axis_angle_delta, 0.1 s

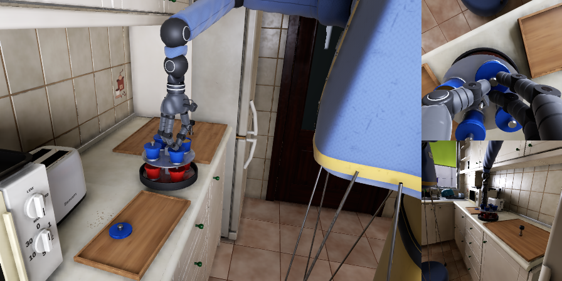R 627 -80 1061, 0 1 -100, 28 96 1, 2, tips 0 -14 175, 15 15 178, -15 6 174. Base. Camera 156 759 1462, 35 -86 -38, -92 -39 4

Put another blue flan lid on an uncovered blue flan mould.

position: -0.1 -0.1 -0.2; gripper: 0.0; thumb: 0.0 1.0 -0.4; index: 0.0 -1.4 -0.5; middle: 0.0 0.0 0.0
base: 0.0 0.0 0.0
